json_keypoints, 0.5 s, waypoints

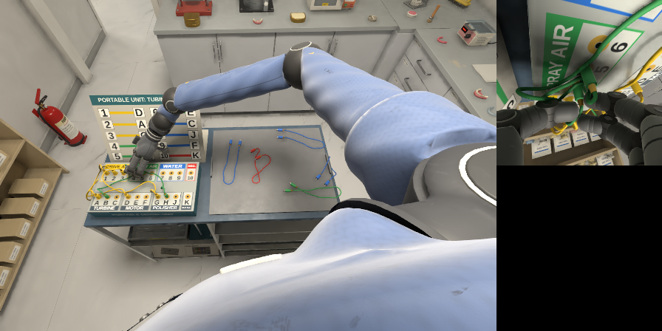R 752 187 90, -8 74 -67, -95 15 29, 1, tips 0 -12 158, 15 14 160, -15 9 159. Base. Head -25 58. Camera 121 -33 899, 47 -22 -85, -43 -90 0
{"arm": {"points": [761.8, 98.1, 169.7, 761.5, 185.6, 86.9, 741.9, 188.7, 92.9], "thumb": [0.0, -11.9, 157.8], "index": [15.2, 14.2, 159.7], "middle": [-15.2, 8.6, 158.9]}, "base": [0.0, 0.0, 0.000], "head": [-0.441, 1.017]}

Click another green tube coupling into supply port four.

{"arm": {"points": [763.0, 85.9, 188.6, 776.7, 170.9, 101.3, 729.2, 178.5, 115.6], "thumb": [0.0, -27.8, 158.2], "index": [15.2, 22.9, 159.9], "middle": [-15.2, 23.0, 160.2]}, "head": [-0.439, 1.017]}
